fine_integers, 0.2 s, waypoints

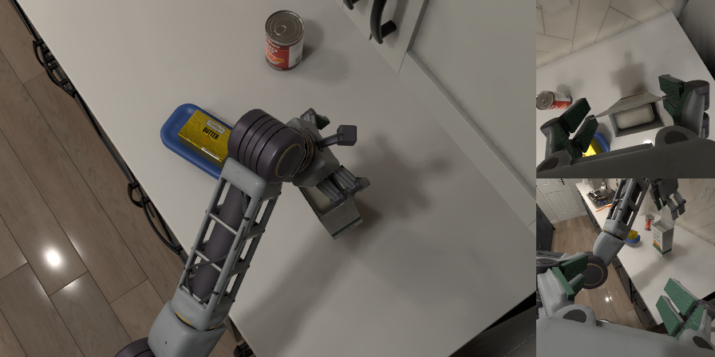R 415 25 341, 31 79 -54, 78 -53 -33, 112. L 759 303 275, 52 -5 -85, -9 -100 0, 104. Camera 443 25 1311, 19 28 -94, 82 -57 0
41533,2450,34080,-20957,-8875,-8746,11190,75943,30270,27501,29968,-1311,8470,10385

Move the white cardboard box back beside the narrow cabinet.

41501,2439,34115,-20950,-8881,-8758,11194,76597,28137,27604,29732,-2281,8391,9500
